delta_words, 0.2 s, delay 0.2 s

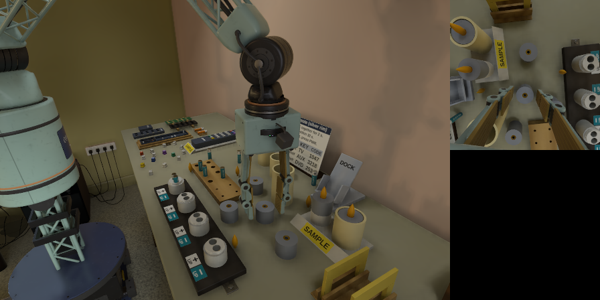R 76 389 503, 0 100 0, -98 0 -20, 66. Base. Camera 430, -2 42 91, 100 6 0

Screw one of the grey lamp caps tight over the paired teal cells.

R right 0 close 26 B500500500
